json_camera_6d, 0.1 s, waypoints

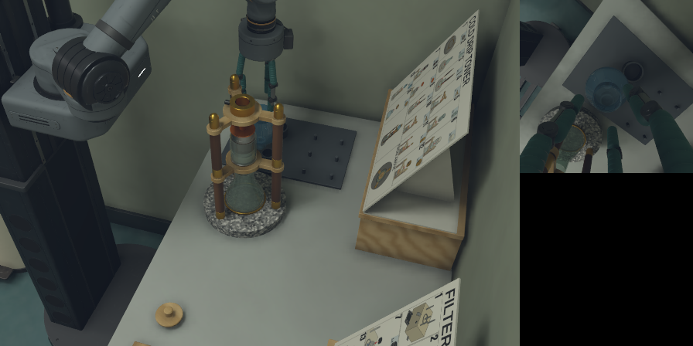R 1 -183 1467, -1 70 71, 42 -65 64, 67. Camera 1852, 0 -70 -72
{"arm": {"position": [0.001, -0.183, 1.467], "rotation": [-0.909, -0.303, 0.288, 0.418, -0.647, 0.638], "gripper": 0.067}}

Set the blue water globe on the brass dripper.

{"arm": {"position": [0.001, -0.181, 1.469], "rotation": [-0.909, -0.302, 0.287, 0.417, -0.648, 0.637], "gripper": 0.067}}
